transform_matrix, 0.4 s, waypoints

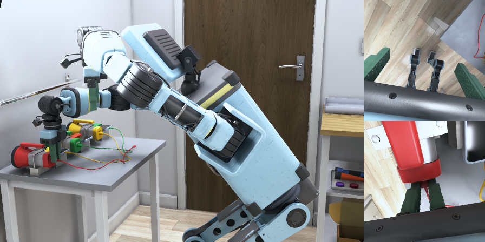R 668 -131 64, 0 0 -100, -41 -91 0, 14. L 491 106 322, 0 0 -100, 0 -100 0, 110. Base. Camera 380 1586 621, -11 -96 -24, -99 12 -1
right matrix: 0.914 -0.406 -0.005 0.668 -0.406 -0.914 -0.003 -0.131 -0.003 0.005 -1.000 0.064; gripper: 0.014
left matrix: 1.000 0.000 0.001 0.491 0.000 -1.000 0.000 0.106 0.001 0.000 -1.000 0.322; gripper: 0.110
base: 0.000 0.000 0.000

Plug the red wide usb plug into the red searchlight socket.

right matrix: 0.910 -0.415 -0.005 0.677 -0.415 -0.910 -0.004 -0.135 -0.003 0.005 -1.000 0.064; gripper: 0.000
left matrix: 1.000 0.001 0.001 0.491 0.001 -1.000 0.000 0.106 0.001 0.000 -1.000 0.322
base: 0.000 0.000 0.001
